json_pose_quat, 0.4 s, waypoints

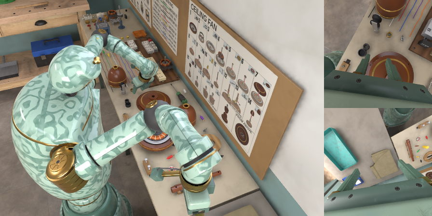R 399 -415 435, 0 0 -100, 0 100 0, 110. L 305 463 89, -29 30 -91, 85 51 -10, 45. Base. Camera 287 -738 1103, 9 71 -70, 99 -13 -1
{"right": {"position": [0.399, -0.415, 0.435], "rotation": [0.000, 0.000, -1.000, -0.002], "gripper": 0.110}, "left": {"position": [0.305, 0.463, 0.089], "rotation": [0.205, -0.492, -0.844, -0.057], "gripper": 0.045}, "base": [0.000, 0.000, 0.000]}

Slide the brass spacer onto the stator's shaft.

{"left": {"position": [0.279, 0.561, 0.043], "rotation": [0.261, -0.369, -0.886, -0.106]}}
